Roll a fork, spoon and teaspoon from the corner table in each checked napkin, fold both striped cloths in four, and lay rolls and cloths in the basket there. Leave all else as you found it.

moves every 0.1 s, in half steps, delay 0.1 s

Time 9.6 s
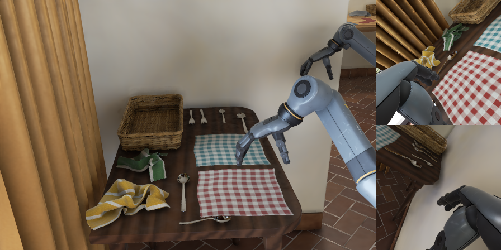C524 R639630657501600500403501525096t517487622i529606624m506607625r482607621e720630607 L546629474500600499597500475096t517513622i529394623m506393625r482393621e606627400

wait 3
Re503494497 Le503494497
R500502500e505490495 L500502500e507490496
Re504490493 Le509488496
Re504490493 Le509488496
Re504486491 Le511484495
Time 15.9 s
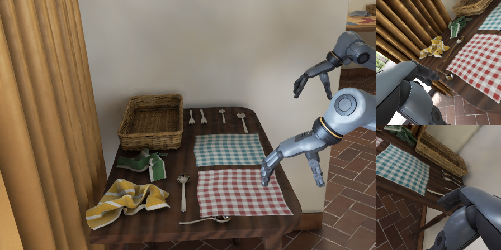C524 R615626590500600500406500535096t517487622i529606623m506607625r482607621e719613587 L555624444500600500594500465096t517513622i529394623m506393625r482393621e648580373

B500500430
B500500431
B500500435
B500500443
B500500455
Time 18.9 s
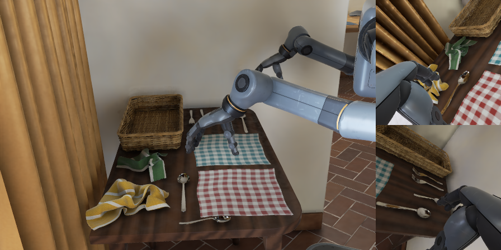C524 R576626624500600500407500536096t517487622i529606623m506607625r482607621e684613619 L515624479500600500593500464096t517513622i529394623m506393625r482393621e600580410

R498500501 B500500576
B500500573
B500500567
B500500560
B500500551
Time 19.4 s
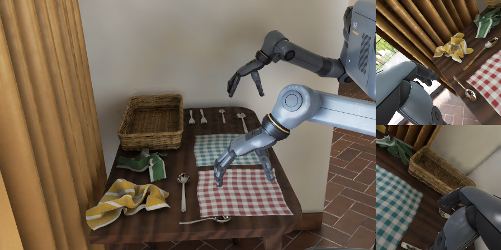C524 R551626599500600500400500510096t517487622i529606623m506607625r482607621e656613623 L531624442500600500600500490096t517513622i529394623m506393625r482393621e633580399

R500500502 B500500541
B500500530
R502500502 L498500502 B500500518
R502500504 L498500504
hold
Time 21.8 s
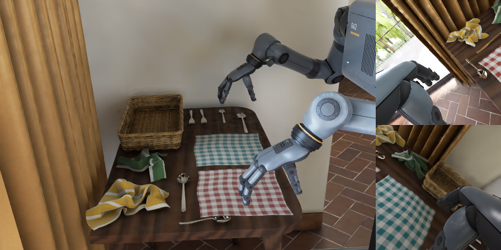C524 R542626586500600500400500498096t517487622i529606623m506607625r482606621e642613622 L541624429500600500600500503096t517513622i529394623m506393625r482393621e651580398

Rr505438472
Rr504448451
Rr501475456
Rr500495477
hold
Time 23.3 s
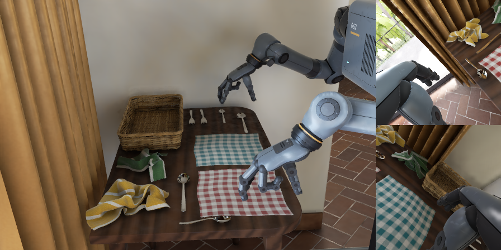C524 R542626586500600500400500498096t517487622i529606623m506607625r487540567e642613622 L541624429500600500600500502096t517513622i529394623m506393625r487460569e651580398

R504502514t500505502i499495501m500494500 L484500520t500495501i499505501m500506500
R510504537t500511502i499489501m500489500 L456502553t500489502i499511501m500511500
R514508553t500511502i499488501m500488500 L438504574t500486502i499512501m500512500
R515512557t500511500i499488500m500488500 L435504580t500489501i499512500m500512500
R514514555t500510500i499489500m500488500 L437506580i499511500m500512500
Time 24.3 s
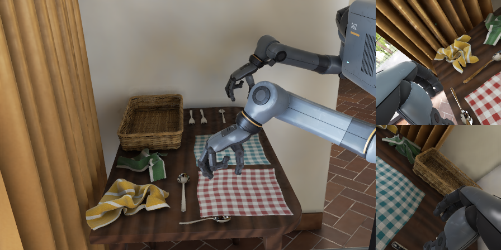C524 R548632608500600500400500497045t517514624i526575625m506576625r487540567e657608623 L515628460500600500600500503050t517491624i526425625m506424625r487460567e614593407

R508526535500502500500t500505500i500499500 L451520564t500489500i500504500m500504500
R510528531t500506499i500494499m500495499r500500499 L455522560t500490500
R509528527t500501500i500498500m500498500 L458526557t500495499i500505499m500505499r500500499
R507528525t500504499i500497499m500498499 L460526555t499500500i500501500m500501500
R505530522t501515497i500494499m500494498r500500498 L462528553t500498500i500501500m500501500
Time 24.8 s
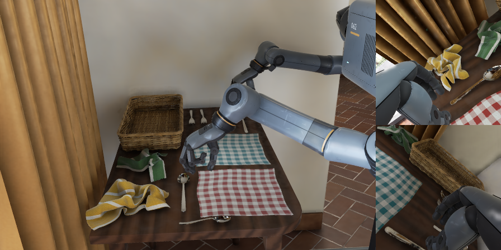C524 R551640617500600500400500498031t517522624i525568625m506569624r487540566e662607622 L503635477500600500600500503029t517478623i525432624m506432624r487460567e598600421

R504536520t500502500i500500499m500499500r500500501 L464532551t501488498i500504499m500504499r500500498e465504542
R504540516i500503501m500502501r500500501 L465542548t500498500i500499500m500499500r500500501
R504544514 L469554544r500500501
R504548514500498500500 L473568541
R501552512 L475578541500502502500
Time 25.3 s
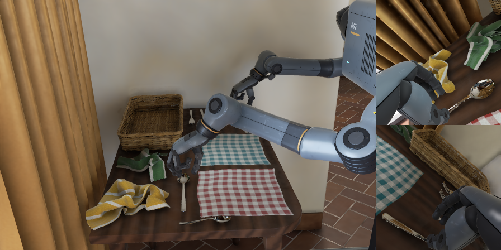C524 R552652622500600500400500498028t517524623i526569625m506569624r487540567e665608620 L492649492501600500600499503028t517475623i526431625m506431624r487460567e588603437

R501540506 L481562530
R500518502 L493532513
hold
hold
hold
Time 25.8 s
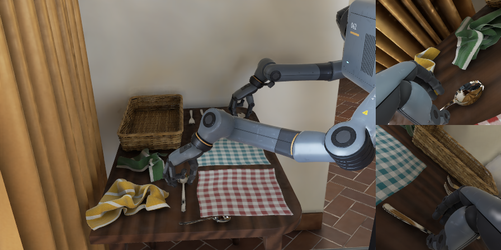C524 R552657623500600500400500497029t517524624i526570625m506569624r487540567e665608619 L490658496500600500600500502028t517476623i526431625m506431624r487460567e587605442

hold
R500510500 L498510500
R500520500 L498520498
R500524500 L498524498
R500524500 L498524500
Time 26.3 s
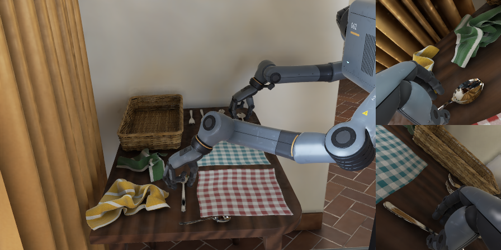C524 R552661623500600500400500497029t517524624i526570625m506569624r487540567e664609618 L489661496500600500600500502028t517476623i526431625m506431624r487460567e587606443

R498524500 L500524500
R500522500 L500520500
R500514500 L500516500
R500514500
hold
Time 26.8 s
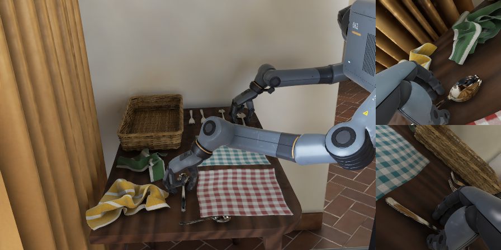C524 R552663623500600500400500497028t517524623i526569625m506569624r487540567e664610618 L489663496499600501600501502028t516476623i526431625m506431624r487460567e587606445

hold
R500508500t500502500i500496499m500498500 L500508498t501498501i500503500m500502500
R500502500t500505500i499494499m500495500 L500502498t501496500i500505500m500505500
R498500500i500495500 L500500500t500495500i500505500
R498500500i500497500m500495500 Lt500494500i500505500m500505500
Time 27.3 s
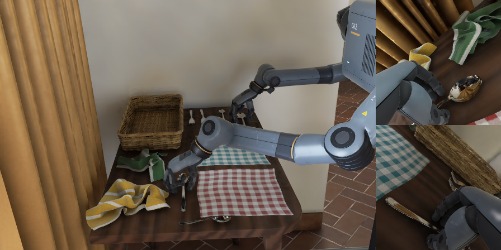C524 R552663623500600500400500497023t517526623i525565624m506566624r487540567e664610618 L489663496500600500600500502024t517475624i525434625m506434624r487460567e587606444

Rt500504500i500496500m500495500 Li500505500m500505500
Rt500504500i500496500m500495500 Lt500495500i499505500m500505500
Rt500504500i500496500m500495500 Lt500495500i499506500m500505500
Rt500504500i500496500m500495500 Lt500495500i499506500m500505500
Rt500504500i500496500m500495500 Lt500495500i499506500m500505500
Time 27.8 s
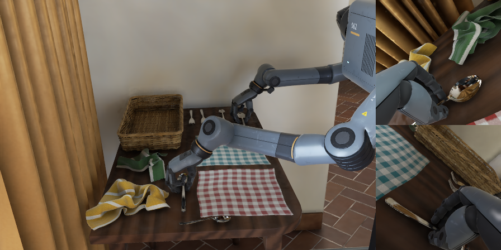C524 R552663623500600500400500497011t517531624i525559624m506559625r487540567e664610618 L489663496500600500600500502009t517468624i524442625m506442625r487460567e587606444

Rt500505500i500496500m500495500 Lt500494500i500505500m500505500
Rt500505500i500495500m500495500 Lt500494500m500505500
Rt500505500i500495500 Lt500497499i500502499m500501499
Rt500501500i500499500m500499500 L498502498t501494497i500504498m500501498r500500499
Rt501505498i500499499m500498498r500500499 Lt501490497i500506498m500503498r500500497
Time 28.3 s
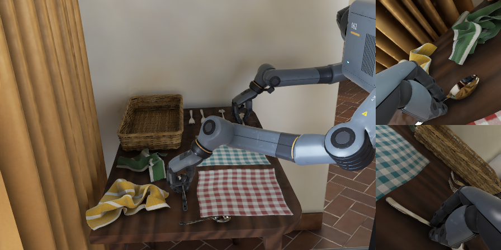C524 R552663623500600500400500497001t517536624i524554625m506553625r487540567e664610618 L490663496500600500600500502001t516464624i524447625m506446625r487460567e587606444

Rt501509497i500497498m500496498r500500497 Lt501489496m500505498
Rt501511496i500496498m500496497 Lt501491497i500505498r500500497
Ri500496498r500500497 Lt501492497i500505498r500500497
Rm500497499r500500497 Lr500500497
R500498500r500500497 Lr500500497
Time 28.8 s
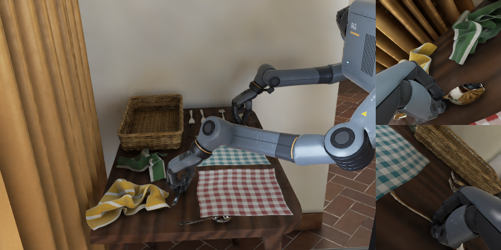C524 R552664623500600500400500497000t517542622i524553624m506550623r487540562e664610618 L489663496500600500600500502000t516459622i524449624m506449623r487460562e587606444

R500494500r500500497 L500494500r500500497
R500490500r500500497 L500490500
R500484500 L500486500r500499498e493492493
R500480500r500501498 L502482500
R497476494 L506476499r500499499
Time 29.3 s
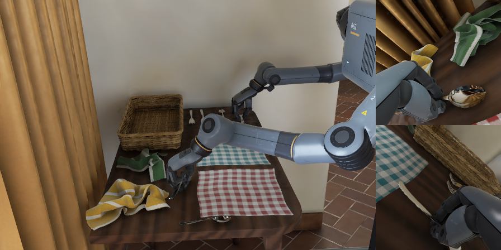C524 R552660623500600500400500497000t517541622i524553623m506549623r487540558e664609618 L489660496500600500600500502000t516459622i524449625m506449623r487459558e587605443

R494472487r500501499 L514472500r500499499
R489466477r500501499 L524466501t501495499m500501500r500499499
R487464473t500502500i500498500m500500499r500501499 L528464499t501498499i500503499m500499500
R492478483t500500501i500499500m500501500r500501500 L520476500t501499499r500500501
R497492494r500500502 Lt501498499r500500502
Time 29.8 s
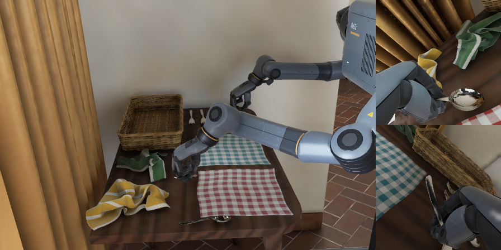C524 R549653618500600500400500497000t517541622i524553624m506550623r487542557e662610619 L494653496499600500600501502000t516460623i524449625m506449623r487458557e589605439

Ri500499500
Rt500502499m500499500r500499502 Lt501497500r500500502
R498496498t501503499i500497500m500498500 Lt501496499i500503499m500501500
R493470493500498500500t501506498i500496499m500496499r500500499 L510492501500496500500t501493498i500505498m500502499r500500499
R488448485500496500500r500501498 L520486502500492500500t501493498
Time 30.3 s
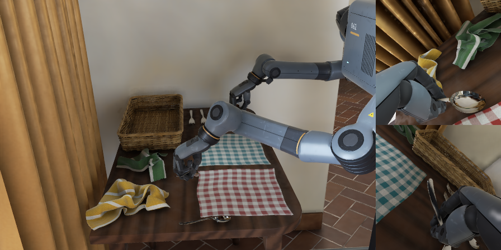C524 R549651618500600500400500497000t517541623i524553625m506550624r487541559e662610619 L495652496500600500600500503000t517460623i524449625m506449623r487458560e589605438

R484454480502494500500t501507497i500496498 L526484501500490498500r500499498
R481476474500494500500t501507498 L526486501500490498500
R478490464500494500500r500501499 L527490503500492500500r500500499
R477496454500492500500 L527496503500492500500r500500499
R474496447500492500500 L527498503500492500500
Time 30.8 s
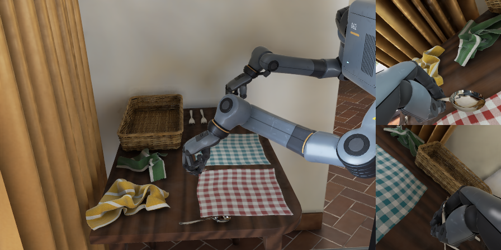C524 R543643610500600500400500492000t517542623i524552624m506549624r486543557e656610622 L502649497500600500599500511000t516459623i524449624m506449623r486457557e592607437

R471496441500492500500 L527500503500494500500
R469498437500492500500 L527500503500494500500
R468498435500492500500 L529500503500494498500
R469498437498494500500 L529502503500494498500e511504493
R471498439498494500500 L529502503500496500500
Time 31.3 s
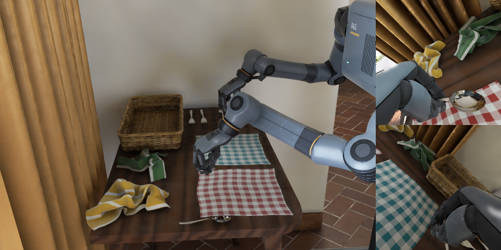C524 R535643593500600500401500484000t517542623i524553624m506549624r486543557e644614621 L510649497500600500598500518000t516459623i524449624m506449623r486457557e596610436

R469500441500492500500 L529502503500496500500
R469502443500492500500 L529502505500494500500
R468504447500494500500t501508497i500494498m500497498 L529502505500494500500
R468506447500494502500t501510496i499493498m500496497 L530502502500494500500
R468510447500492502500t501512495i499492497m500495497 L530504502500494500500
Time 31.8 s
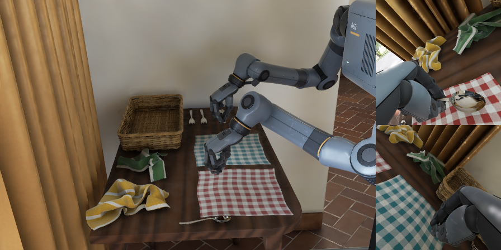C524 R526643578501600500402501478000t517542623i524552624m506549624r486543557e631617617 L518649498500600500597500523000t516459623i524449624m506449623r486457557e600612435

R470510453500492500500t502514495i499491497m500494497 L527504503500496498500
R481506472t502516493i499491496m500493496 L516502502500498498500
Rt502517493i499490496 L506500501
R500500500t501509496i499494497m500497498r500501498
Rt500501499i500498499m500501500
